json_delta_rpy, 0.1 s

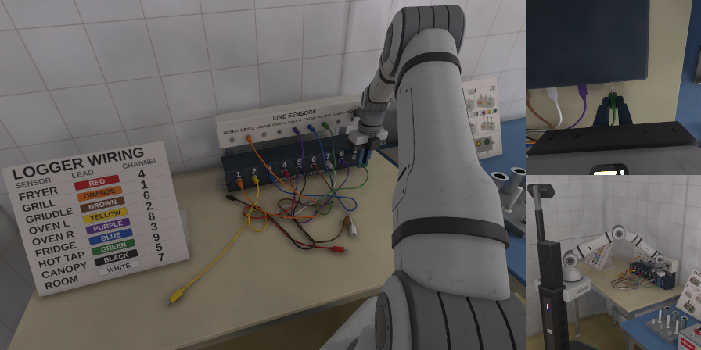R 472 -523 47, 2 0 -100, -41 -91 -1, 14. Base. Camera 70 199 568, 65 -49 -58, -63 -78 -5

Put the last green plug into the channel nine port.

{"arm": {"position": {"x": 3.0, "y": -2.7, "z": 0.8}, "grip": 0.00}}
